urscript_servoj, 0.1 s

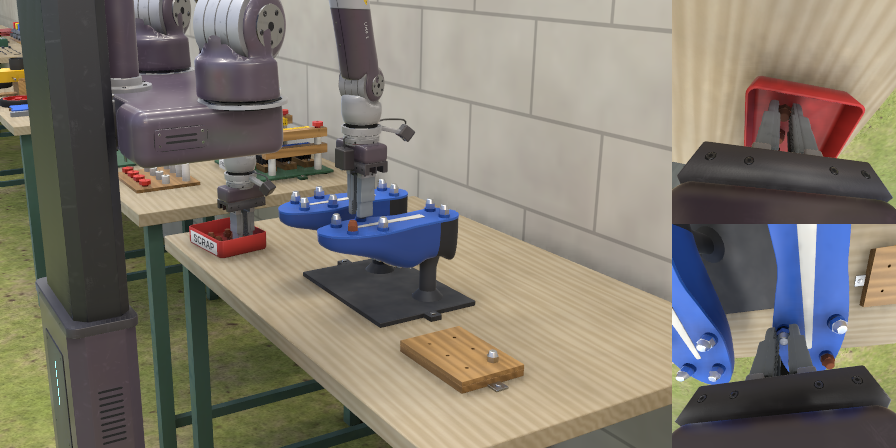R joints -27 18 67 80 1 15 -158, 342 -45 193, 0 0 -100, 6 -100 0, 16. L joints 40 59 58 63 -8 0 66, 290 381 24, 0 0 -100, -99 -13 0, 16. Torso joints 915. Base. Camera -439 -1363 641, 46 84 -30, 87 -49 -1
servoj([-0.4658, 0.3188, 1.1640, 1.3925, 0.0206, 0.2672, -2.7589]) # right
rq_move(211) # right
servoj([0.6949, 1.0262, 1.0100, 1.1021, -0.1426, -0.0008, 1.1487]) # left
rq_move(212) # left
set_torso([0.915])
set_base([0.000, 0.000, 0.0000])

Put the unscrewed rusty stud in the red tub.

servoj([-0.4662, 0.3262, 1.1656, 1.3871, 0.0206, 0.2625, -2.7585]) # right
rq_move(223) # right
servoj([0.6950, 1.0267, 1.0043, 1.1081, -0.1431, -0.0014, 1.1488]) # left
rq_move(172) # left
set_base([0.000, 0.000, 0.0002])
